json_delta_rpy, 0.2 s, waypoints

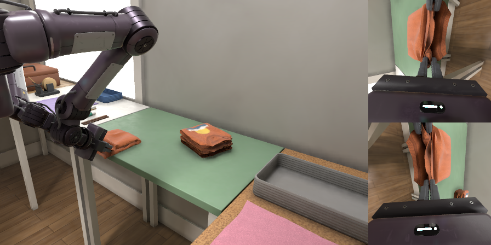R 411 -37 33, 77 21 -61, 62 0 78, 3. L 411 83 32, 76 -21 -62, -63 0 -78, 9. Base. Camera -81 -777 482, 72 58 -38, 63 -78 2

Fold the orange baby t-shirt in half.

{"right": {"position": {"x": 0.8, "y": -0.6, "z": -0.3}, "rotation": {"roll": 0.2, "pitch": -0.5, "yaw": 0.0}, "grip": 0.17}, "left": {"position": {"x": 1.5, "y": -1.1, "z": 0.6}, "rotation": {"roll": -0.3, "pitch": -0.6, "yaw": -0.2}, "grip": 0.16}}
